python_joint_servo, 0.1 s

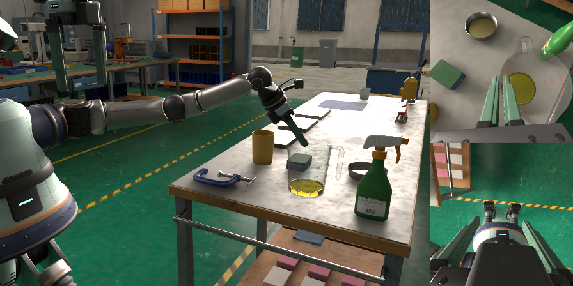R joints 160 -12 -133 47 -7 111 -135, 347 26 1199, 0 0 -100, 0 -100 0, 80. L joints 87 55 -57 56 54 -81 -148, 608 575 969, 50 31 -81, 60 -80 6, 6. Torso joints 219. Camera 894 -442 1297, -47 82 -31, 87 50 0
right.servo_j([2.788, -0.210, -2.324, 0.815, -0.126, 1.931, -2.355])
right.gripper.move(0.080)
left.servo_j([1.514, 0.966, -0.995, 0.972, 0.942, -1.414, -2.591])
left.gripper.move(0.006)
torso.move(0.219)

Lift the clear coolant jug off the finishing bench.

right.servo_j([2.790, -0.209, -2.324, 0.818, -0.126, 1.929, -2.354])
left.servo_j([1.529, 0.964, -0.988, 0.970, 0.941, -1.422, -2.594])
left.gripper.move(0.000)
